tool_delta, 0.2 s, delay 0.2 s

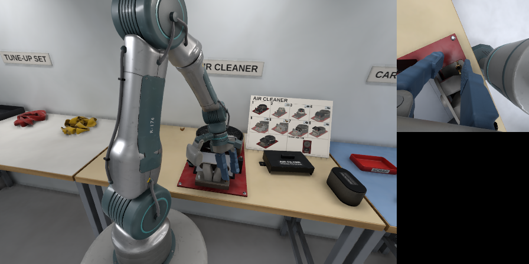R 117 465 553, 22 94 -26, -78 0 -63, 40. Base. Camera 536, 1 45 89, 100 -2 0

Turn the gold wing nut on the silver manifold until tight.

R513479495500500500500 B500500500
